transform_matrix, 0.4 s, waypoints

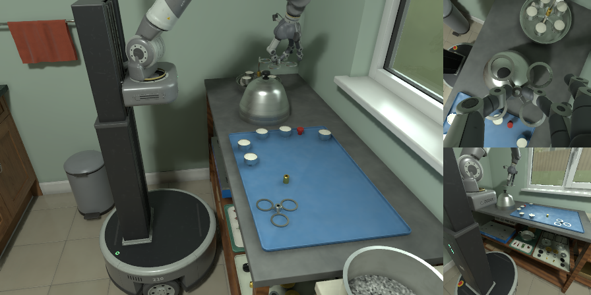R 615 120 1067, -12 32 -94, 93 36 0, 15, tips 0 -21 176, 30 95 176, 0 18 178, -30 100 175. Base. Camera 178 -1257 1508, 11 84 -54, 99 -14 -2
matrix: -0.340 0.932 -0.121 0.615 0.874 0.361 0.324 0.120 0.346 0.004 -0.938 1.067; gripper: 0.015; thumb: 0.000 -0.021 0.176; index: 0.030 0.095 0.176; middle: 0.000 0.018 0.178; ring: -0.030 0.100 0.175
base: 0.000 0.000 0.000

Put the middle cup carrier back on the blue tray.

matrix: -0.080 0.996 -0.032 0.628 0.937 0.086 0.340 -0.023 0.341 -0.003 -0.940 1.030; gripper: 0.001; thumb: 0.000 -0.007 0.171; middle: 0.000 0.000 0.170; ring: -0.030 0.099 0.175
